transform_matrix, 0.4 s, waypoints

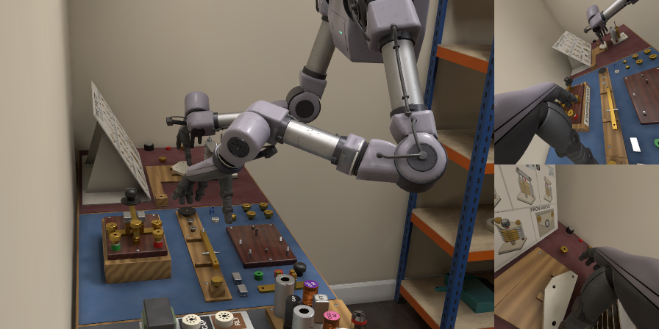R 460 -390 62, 0 -1 -100, 21 -98 1, 96, tips 15 -28 116, 28 121 115, 5 122 115, -18 121 113, -42 113 96. L 369 289 188, 3 -4 -100, -64 77 -5, 96, tips 15 12 123, 26 -105 124, 5 -106 125, -16 -106 122, -40 -102 103. Base. Camera 358 1474 721, -5 -94 -34, -100 3 5
right matrix: 0.977 0.212 -0.002 0.460 0.212 -0.977 -0.012 -0.390 -0.004 0.012 -1.000 0.062; gripper: 0.096; thumb: 0.015 -0.028 0.116; index: 0.028 0.121 0.115; middle: 0.005 0.122 0.115; ring: -0.018 0.121 0.113; little: -0.042 0.113 0.096
left matrix: -0.768 -0.639 0.033 0.369 -0.640 0.767 -0.041 0.289 0.000 -0.052 -0.999 0.188; gripper: 0.096; thumb: 0.015 0.012 0.123; index: 0.026 -0.105 0.124; middle: 0.005 -0.106 0.125; ring: -0.016 -0.106 0.122; little: -0.040 -0.102 0.103
base: 0.000 0.000 0.000

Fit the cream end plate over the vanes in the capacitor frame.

right matrix: 0.977 0.212 -0.001 0.460 0.212 -0.977 -0.012 -0.390 -0.004 0.011 -1.000 0.059; thumb: 0.015 -0.025 0.117; index: 0.027 0.120 0.115; middle: 0.005 0.122 0.116; ring: -0.018 0.120 0.113; little: -0.042 0.114 0.095
left matrix: -0.768 -0.639 0.033 0.369 -0.640 0.767 -0.041 0.289 0.001 -0.052 -0.999 0.189
